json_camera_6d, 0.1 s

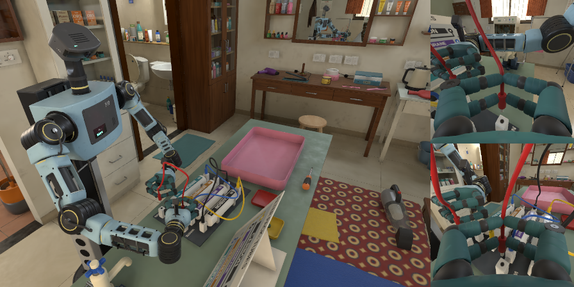R -117 211 917, 6 -39 92, 100 2 -6, 0, tips 19 -6 109, 19 9 111, -19 12 109, -19 -12 109. L -218 197 944, -13 57 -81, -99 -6 12, 0, tips 19 8 109, 19 -7 107, -19 -12 108, -19 12 109. Base. Camera 764, -1 -87 -49
{"right": {"position": [-0.117, 0.211, 0.917], "rotation": [-0.006, -0.923, -0.386, 0.998, 0.017, -0.056], "gripper": 0.000, "thumb": [0.019, -0.006, 0.109], "index": [0.019, 0.009, 0.111], "middle": [-0.019, 0.012, 0.109], "ring": [-0.019, -0.012, 0.109]}, "left": {"position": [-0.218, 0.197, 0.944], "rotation": [-0.020, -0.823, -0.568, -0.992, -0.055, 0.116], "gripper": 0.000, "thumb": [0.019, 0.008, 0.109], "index": [0.019, -0.007, 0.107], "middle": [-0.019, -0.012, 0.108], "ring": [-0.019, 0.012, 0.109]}, "base": [0.000, 0.000, 0.000]}

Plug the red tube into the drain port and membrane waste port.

{"right": {"position": [-0.117, 0.214, 0.918], "rotation": [-0.011, -0.922, -0.387, 0.998, 0.011, -0.054], "gripper": 0.000, "thumb": [0.019, 0.001, 0.104], "index": [0.019, -0.003, 0.100], "middle": [-0.019, 0.001, 0.101], "ring": [-0.019, -0.002, 0.101]}, "left": {"position": [-0.218, 0.200, 0.945], "rotation": [-0.022, -0.823, -0.568, -0.992, -0.055, 0.117], "gripper": 0.000, "thumb": [0.019, 0.001, 0.104], "index": [0.019, 0.001, 0.102], "middle": [-0.019, -0.002, 0.102], "ring": [-0.019, 0.002, 0.102]}, "base": [0.000, 0.000, 0.000]}
